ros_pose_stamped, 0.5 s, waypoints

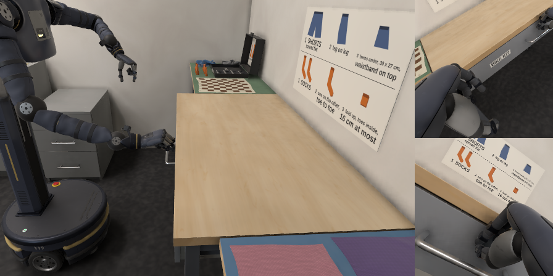R 677 -298 86, 73 15 -67, 67 1 74, 0, tips 13 36 123, 19 46 124, 6 44 68, -10 41 61, -22 40 55. L 431 149 246, -1 -32 -95, -95 28 -9, 34, tips 15 -13 124, 15 -80 125, 7 -44 74, -10 -41 66, -21 -39 59. Base. Camera 715 -1291 624, 9 89 -45, 100 -8 4
right_pose: {position: {x: 0.6770, y: -0.2976, z: 0.0864}, orientation: {x: 0.620, y: 0.669, z: 0.333, w: 0.238}}
right_gripper: {position: 0.0000}
right_thumb: {thumb_x: 0.0132, thumb_y: 0.0356, thumb_z: 0.1231}
right_index: {index_x: 0.0191, index_y: 0.0458, index_z: 0.1239}
right_middle: {middle_x: 0.0063, middle_y: 0.0438, middle_z: 0.0684}
right_ring: {ring_x: -0.0099, ring_y: 0.0411, ring_z: 0.0608}
right_little: {little_x: -0.0215, little_y: 0.0397, little_z: 0.0554}
left_pose: {position: {x: 0.4311, y: 0.1487, z: 0.2456}, orientation: {x: 0.585, y: -0.795, z: 0.128, w: 0.100}}
left_gripper: {position: 0.0341}
left_thumb: {thumb_x: 0.0149, thumb_y: -0.0131, thumb_z: 0.1243}
left_index: {index_x: 0.0150, index_y: -0.0804, index_z: 0.1253}
left_middle: {middle_x: 0.0066, middle_y: -0.0440, middle_z: 0.0741}
left_ring: {ring_x: -0.0099, ring_y: -0.0407, ring_z: 0.0658}
left_little: {little_x: -0.0213, little_y: -0.0389, little_z: 0.0595}
base: {forward: 0.0000, left: 0.0000, turn_left: 0.000}

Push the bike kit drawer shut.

right_pose: {position: {x: 0.6759, y: -0.2967, z: 0.0869}, orientation: {x: 0.620, y: 0.669, z: 0.334, w: 0.239}}
right_gripper: {position: 0.0051}
right_thumb: {thumb_x: 0.0130, thumb_y: 0.0250, thumb_z: 0.1250}
right_index: {index_x: 0.0181, index_y: 0.0663, index_z: 0.1281}
right_middle: {middle_x: 0.0062, middle_y: 0.0437, middle_z: 0.0688}
right_ring: {ring_x: -0.0100, ring_y: 0.0414, ring_z: 0.0611}
right_little: {little_x: -0.0209, little_y: 0.0396, little_z: 0.0561}
left_pose: {position: {x: 0.4312, y: 0.1486, z: 0.2452}, orientation: {x: 0.585, y: -0.795, z: 0.128, w: 0.100}}
left_gripper: {position: 0.0482}
left_thumb: {thumb_x: 0.0149, thumb_y: -0.0001, thumb_z: 0.1243}
left_index: {index_x: 0.0150, index_y: -0.0934, index_z: 0.1253}
left_middle: {middle_x: 0.0066, middle_y: -0.0440, middle_z: 0.0742}
left_ring: {ring_x: -0.0100, ring_y: -0.0407, ring_z: 0.0653}
left_little: {little_x: -0.0207, little_y: -0.0390, little_z: 0.0587}
base: {forward: -0.0001, left: 0.0000, turn_left: 0.000}
